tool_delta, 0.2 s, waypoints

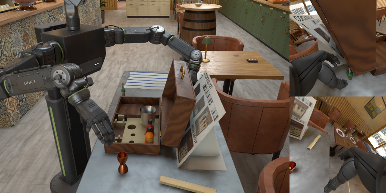R -141 438 614, 0 100 0, 83 0 -56, 81, tips 13 -10 103, 18 89 104, 3 90 105, -11 90 102, -24 88 86. L 211 587 1241, -46 89 -5, -12 -1 99, 49, tips 13 -9 104, 20 -70 105, 5 -70 105, -8 -34 56, -18 -33 50. Base. Camera 694, 0 45 89, 100 1 0

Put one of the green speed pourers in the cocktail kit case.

R500500500 L502491502500499501501t500501500i501500500r500500500l500500499 B500500500
